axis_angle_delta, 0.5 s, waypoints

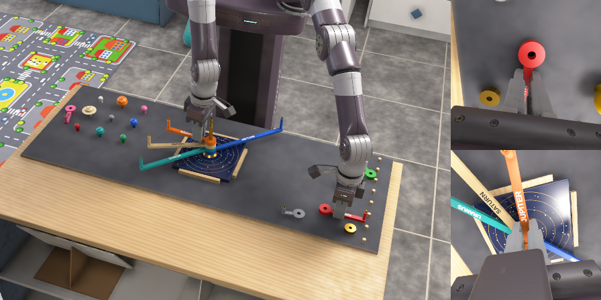R 442 20 82, -1 -7 -100, -100 6 0, 11. L 535 452 22, 0 0 -100, -100 0 0, 11. Base. Camera 1633 442 1156, -72 -20 -67, -31 95 5

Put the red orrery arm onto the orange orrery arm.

right position: 0.0 0.0 0.0; rotation: 0.66 -0.48 0.58 0.3; gripper: 2.2
left position: 0.0 0.0 1.6; rotation: 0.00 0.03 -1.00 0.2; gripper: 0.0
base: 0.0 0.0 0.0
